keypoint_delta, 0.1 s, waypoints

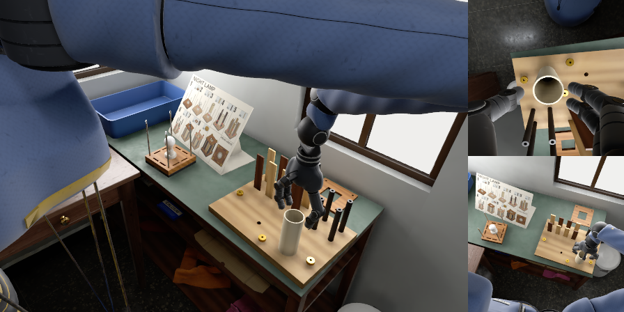R 211 664 713, 0 100 0, -56 0 83, 74, tips 0 -49 177, 15 47 178, -15 48 178. Camera 1611, 3 56 83, 100 -5 0

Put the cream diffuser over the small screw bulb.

R498520502502499496496499504t500500500i500500500m500500500
